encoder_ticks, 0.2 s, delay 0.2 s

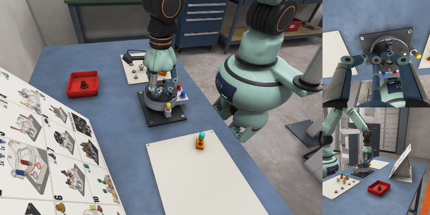R joints -14 21 113 -2 39 143, 423 105 107, 0 0 -100, -62 -78 0, 25, tips 0 -20 147, 18 10 147, -18 9 147. Torso joints 298. Base. Camera 565 538 453, -25 -69 -68, -95 30 4
1894,2289,3339,2025,2496,3680,25,0,-20,147,18,10,147,-18,9,147,298,0,0,2048

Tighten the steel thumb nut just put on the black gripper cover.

1893,2289,3338,2022,2498,3128,33,0,-24,147,22,13,146,-22,12,146,298,0,0,2048
